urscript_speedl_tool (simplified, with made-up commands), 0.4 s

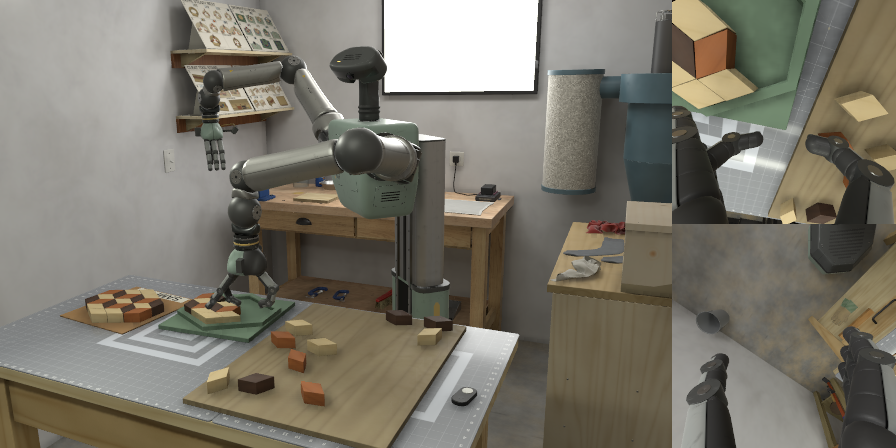R -449 297 2204, 0 100 0, 33 0 -94, 126, tips 0 -75 145, 23 74 147, 0 74 147, -23 74 147. L -217 529 1373, -1 100 1, 97 1 -23, 43, tips 0 32 129, 23 -101 131, 0 -29 131, -23 -95 136. Base. Camera 1570, -1 23 97, 100 2 0

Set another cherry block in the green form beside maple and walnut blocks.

right: speedl(in_tool([0.000, 0.002, -0.001, 0.00, 0.00, 0.00]), a=5)
right: rq_move(0)
right: set_thumb([0.000, 0.000, 0.000])
right: set_index([0.000, 0.000, 0.000])
right: set_middle([0.000, 0.000, 0.000])
right: set_ring([0.000, 0.000, 0.000])
left: speedl(in_tool([-0.167, 0.175, 0.009, -0.02, -0.01, -0.15]), a=5)
left: rq_move(168)
left: set_thumb([0.000, 0.000, 0.000])
left: set_index([0.000, 0.000, 0.000])
left: set_middle([0.000, 0.000, 0.000])
left: set_ring([0.000, -0.007, -0.004])
set_base([0.000, 0.000, 0.000])
